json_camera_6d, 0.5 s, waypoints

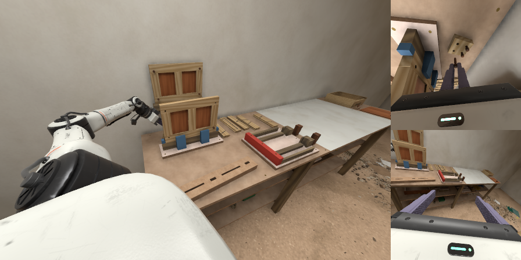R 439 213 -105, 18 -18 97, 98 -8 -20, 128. L -176 -18 842, 51 43 75, -60 -44 66, 11. Base. Head 57 33. Camera 541, 0 -84 -55
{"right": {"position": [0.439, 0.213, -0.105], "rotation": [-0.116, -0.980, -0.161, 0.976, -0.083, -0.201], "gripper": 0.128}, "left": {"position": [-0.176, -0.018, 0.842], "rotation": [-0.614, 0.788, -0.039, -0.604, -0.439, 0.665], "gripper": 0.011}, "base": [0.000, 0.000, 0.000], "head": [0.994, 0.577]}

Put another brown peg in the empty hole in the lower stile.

{"right": {"position": [0.438, 0.212, -0.105], "rotation": [-0.117, -0.980, -0.161, 0.976, -0.083, -0.201], "gripper": 0.128}, "left": {"position": [-0.221, -0.048, 0.770], "rotation": [-0.734, 0.679, -0.005, -0.512, -0.549, 0.661], "gripper": 0.000}, "base": [0.000, 0.000, 0.001], "head": [0.994, 0.577]}
